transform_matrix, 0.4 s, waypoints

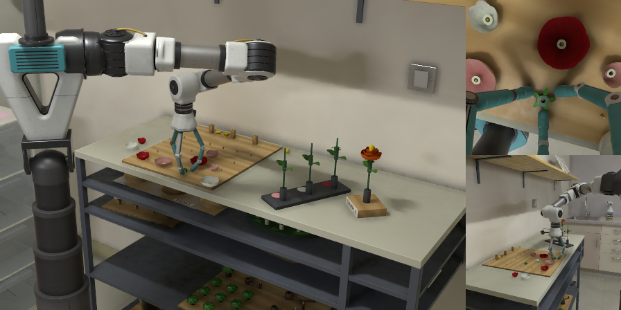R 256 -413 20, 0 0 -100, -84 -54 0, 32, tips 0 -22 199, 20 12 199, -19 11 199. Base. Camera -1778 -198 927, 91 -17 -39, -18 -98 1
matrix: 0.541 -0.841 0.002 0.256 -0.841 -0.541 -0.003 -0.413 0.004 0.000 -1.000 0.020; gripper: 0.032; thumb: 0.000 -0.022 0.199; index: 0.020 0.012 0.199; middle: -0.019 0.011 0.199
base: 0.000 0.000 0.000

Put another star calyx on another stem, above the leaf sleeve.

matrix: 0.543 -0.840 0.001 0.253 -0.840 -0.543 -0.001 -0.417 0.001 0.000 -1.000 0.037; gripper: 0.029; thumb: 0.000 -0.020 0.200; middle: -0.019 0.011 0.200
